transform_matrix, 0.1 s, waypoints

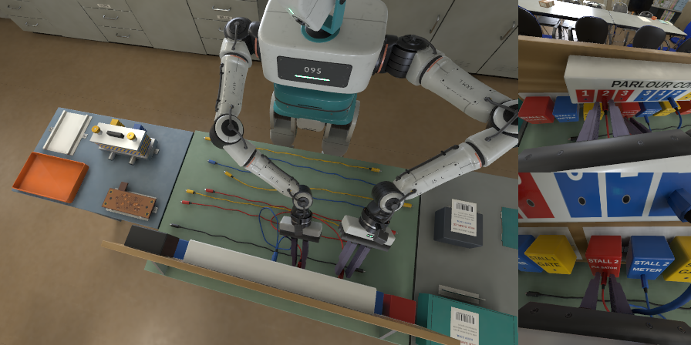R 638 72 68, 71 13 -69, 0 -98 -18, 21. L 635 196 224, 71 -19 -68, 0 -96 26, 21. Base. Camera 697 62 1096, -32 -19 -93, -25 96 -11
right matrix: 0.706 0.004 0.708 0.638 -0.122 -0.984 0.127 0.072 0.698 -0.176 -0.694 0.068; gripper: 0.021
left matrix: 0.706 0.000 0.708 0.635 0.187 -0.965 -0.186 0.196 0.683 0.264 -0.681 0.224; gripper: 0.021
base: 0.000 0.000 0.000

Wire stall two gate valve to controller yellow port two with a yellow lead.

right matrix: 0.707 -0.001 0.707 0.563 -0.122 -0.985 0.120 0.056 0.696 -0.171 -0.697 0.126
left matrix: 0.708 0.008 0.706 0.591 0.187 -0.966 -0.177 0.197 0.681 0.257 -0.686 0.228
